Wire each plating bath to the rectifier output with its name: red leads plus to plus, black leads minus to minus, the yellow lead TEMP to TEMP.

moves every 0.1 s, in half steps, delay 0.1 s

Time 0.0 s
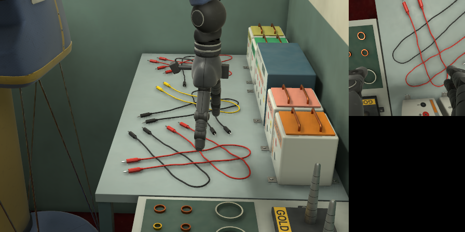C526 R519643521500600501518499598153t500408677i515590678m485590678e430525466

R498496502
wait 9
R498494502
R498486502e500494498
R498476502e502482498
R498464504e502470500
R498456504e500466500
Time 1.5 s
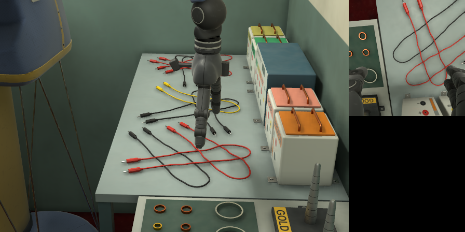C526 R519639521500600501518499598153t500408677i515590678m485590678e430521466

R498448502e498464498
R498448502e498462498
R498456502e500464498
R498458502e502466500
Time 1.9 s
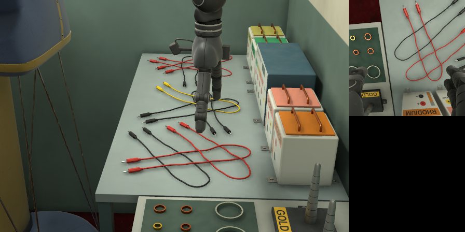C526 R519630521501600501518499598153t500408677i515590678m485590678e429514466

R498460502e502466498
R498458504e502464498
R498452504e500460498
R498452502e500460498
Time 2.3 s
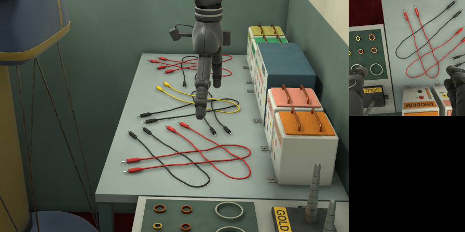C526 R519621521500600501518499598153t500408677i515590678m485590678e430503466

R496454502e500462498
R498456502e502462498
R498456502e502462500
R498456502e500462500
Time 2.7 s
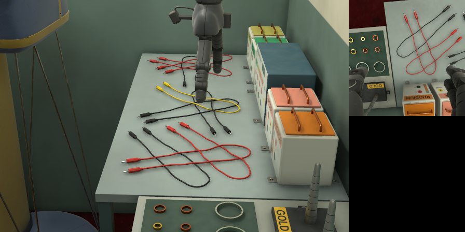C526 R519611521500600501518499598153t500408677i515590678m485590678e430493466

R498458504e500466498
R498456504e502466498
R498454502e502462498
R498452502e500460498
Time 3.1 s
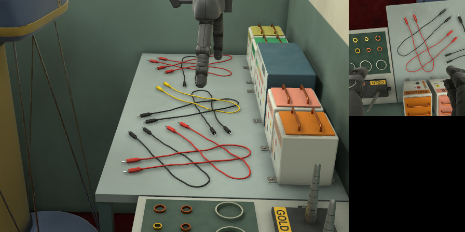C526 R519603521500600501518499598153t500408677i515590678m485590678e430485466

R498454502e500462498
R498460504e502464500
R498468504e504468500
R498478502e502478498
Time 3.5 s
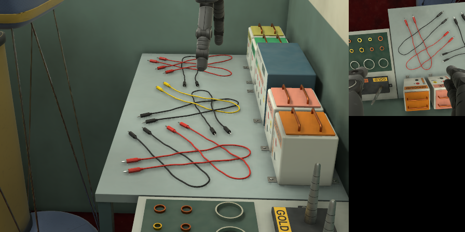C526 R519594521500600501518499598153t500408677i515590678m485590678e430476466

R498488502
hold
hold
hold
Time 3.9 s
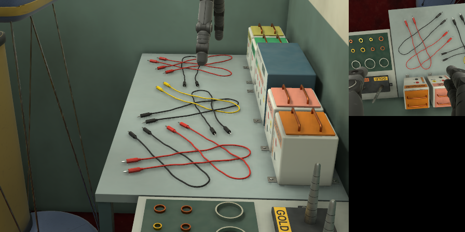C526 R519593521500600501518499598153t500408677i515590678m485590678e430474466

hold
R482514522500506500500t500504500i500496500m500496500
R466534542500518498500t500512500i500488500m500488500
R453548553498540496500
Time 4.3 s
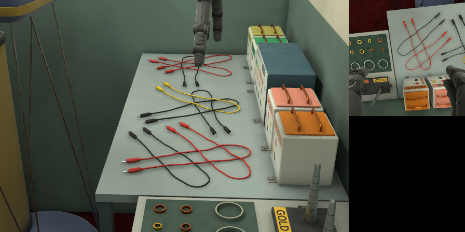C526 R517595523500600501521499598153t500410677i515588678m485588678e430475466

R450554558498558496500t500510499i500490499m500490499e512532495
R452562557498570496500t500508499i500490499m500490499e520534500
R457566555498574496500t500507500i500489500m500489500e526542501
R463574546498574496500t500506500i500488500m500488500e531546505
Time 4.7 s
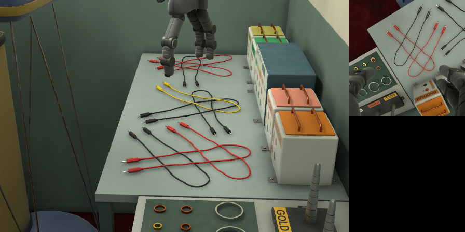C526 R506610536503600497567500574124t500425676i515571678m485571678e435483466

R468580538498574498500t500506500i500487500m500487500e535548506
R471586533498574498500t500507500i500488500m500488500e539554510
R475586529498570498500t500508500i500488500m500488500e539556512
R479582526498552498500t500508500i500488500m500488500e535554512
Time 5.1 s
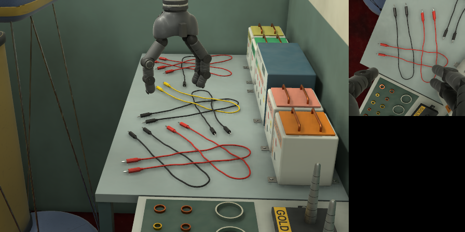C526 R501627542502600494594500535105t500432677i515559678m485559678e443491469

R482572522498532498500t500509500i500488498m500488498e529550511
R487542513500514498500t500509500i500488492m500488492e513532505
R493512507t500510500i500488487m500488487e498514496
Rt500510500i500488484m500488484
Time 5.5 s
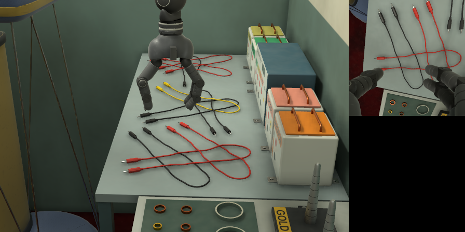C526 R498639545501600493599500514075t500444677i515541671m485541671e449500471

R498496502500500500500t500510498i500489489m500489489
Rt500512490i500489494m500489494
Rt500512486i500490499m500490499
Rt500512485i500489500m500489500
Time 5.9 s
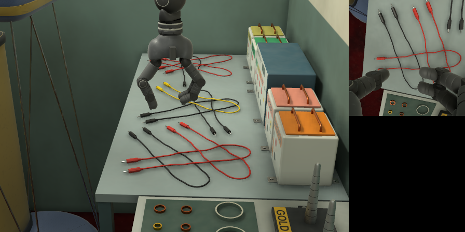C526 R498639545501600493599500514047t500458669i515528660m485528660e450500471

Rt500511490i500495500m500495500 B500508505
Rt500508495i500495500m500495500 B501522513
Rt500507499 B501537521
Rt500505500 B501548528
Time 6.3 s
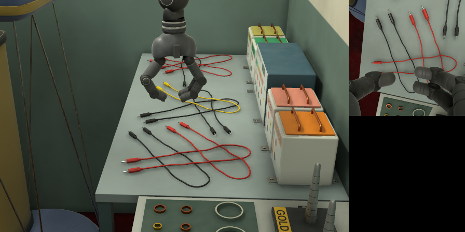C526 R503640558502600494598500518029t500470659i515521660m485521660e458500484

Rt500506500 B501554532
Rt500503499i500499499m500499499 B502553532
Rt500506498i500496498m500496498 B502546528
Rt500501500i500500499m500500499 B501534521
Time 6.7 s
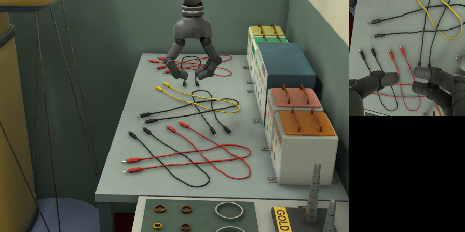C526 R515639595502600492596500527022t500475658i515519660m485519660e476500514

Rt500504499i500497499m500497499 B500519511
Rt500502501i500502501m500502501
hold
hold
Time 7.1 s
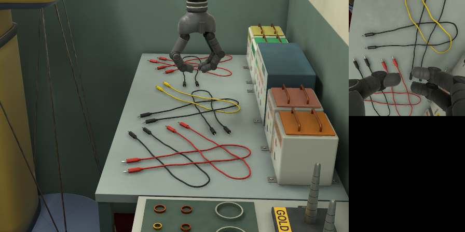C526 R516639601502600493596500529018t500478658i515518659m485518659e478500520

hold
hold
hold
hold
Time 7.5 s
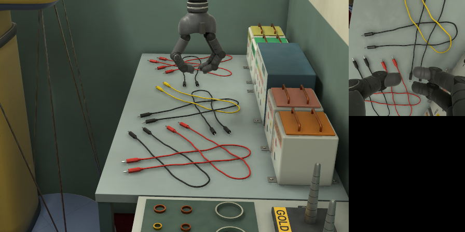C526 R517639602502600493596500529019t500479659i515520660m485520660e480500521

hold
hold
hold
E490508
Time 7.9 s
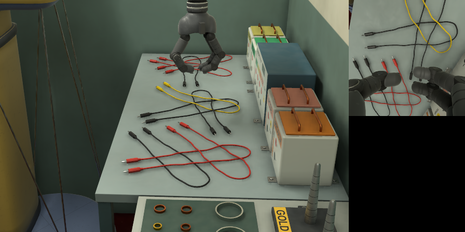C526 R516639601502600493596500529019t500479659i515520660m485520660e479500521

E468525
E444544
E434551
E447541
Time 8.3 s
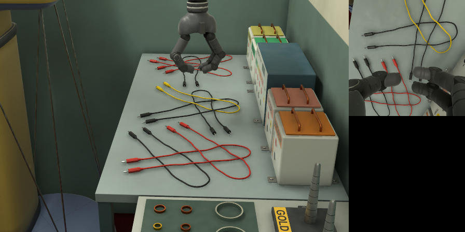C526 R516639601502600493596500529019t500479659i515520660m485520660e479500521

hold
hold
hold
hold
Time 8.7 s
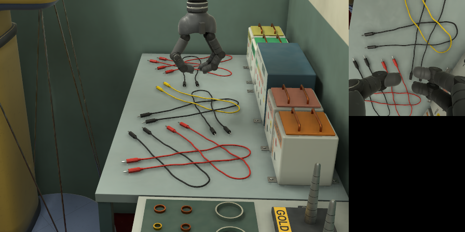C526 R516639601502600493596500529019t500479659i515520660m485520660e479500521

hold
hold
R514516484e487538483
R534534464e478558471
R552554445e481552476
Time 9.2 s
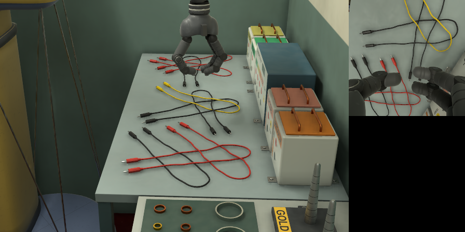C526 R520643597502600493596500529019t500479659i515520660m485520660e477506518

R564562434e491538488
R566566434
R564562436
R555552447e491552488
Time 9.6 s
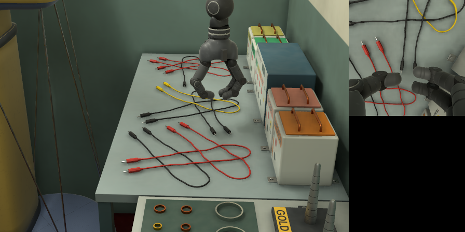C526 R534657583501600493596501528019t500479659i515520660m485520660e477514517

R539538459e487552491
R519520479
R505502495
R499496502
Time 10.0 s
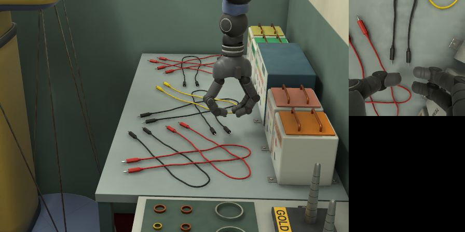C526 R540663577502600493596500529019t500479659i515520660m485520660e475520516

hold
hold
hold
R497496505
hold
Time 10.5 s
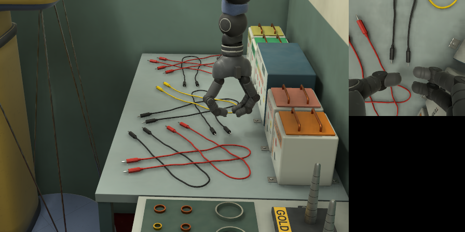C526 R540663577502600493596500529019t500479659i515520660m485520660e475520516

R497494505
hold
hold
hold
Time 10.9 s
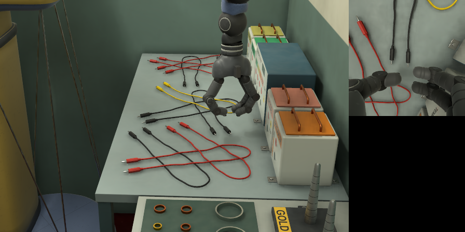C526 R540663577502600493596500529019t500479659i515520660m485520660e475520516

R494514516499498504500
R491532531498498509500
R491544537495496514500
R492546535496494516500
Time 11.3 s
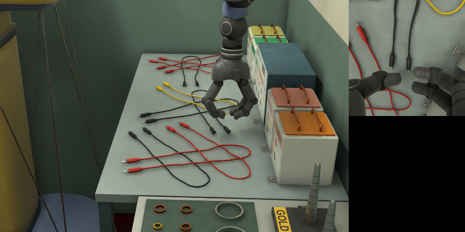C526 R539668581498600492595504530019t500479659i515520660m485520660e479522519

R492544527497496511500
R495538514498498507500e527524532
R495530503
R497520503
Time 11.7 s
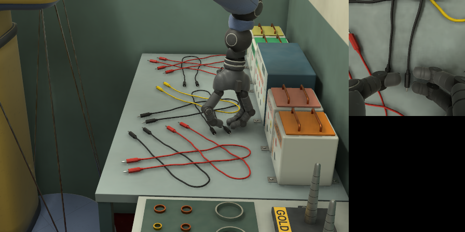C526 R538678585490599490594513532019t500479659i515520660m485520660e488529529

R497510503
hold
hold
Ri500503503
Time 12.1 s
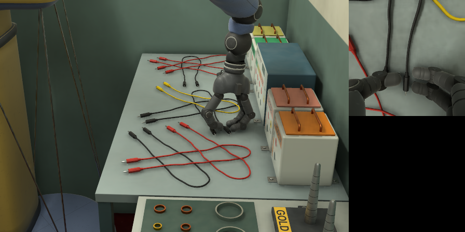C526 R538679586490599490594512532018t500479659i515518658m485520660e488530529

hold
Rt500505500i500498503m500496501
Ri500498502
Rt500505500i500497502m500495500
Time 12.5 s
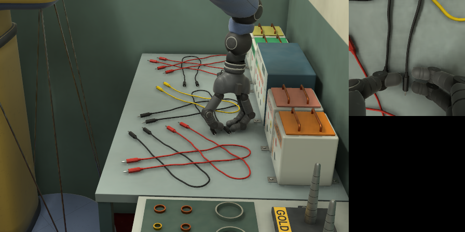C526 R538679586491599490594512532013t500482659i515516659m485517660e488530529

Rt500504500i500497501m500495500
Rt500503500i500497501m500495500
Rt500503500i500497501m500495500
Rt500498500i500497501m500500499
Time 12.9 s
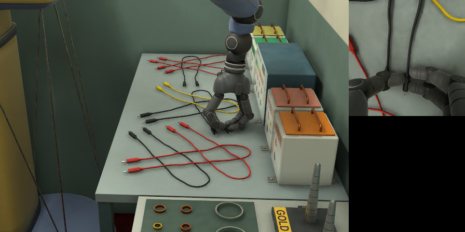C526 R538679586490599490594513532005t500485658i515512659m485512661e488530529

Ri500497501
Ri500496501m500502500
hold
Ri500497501
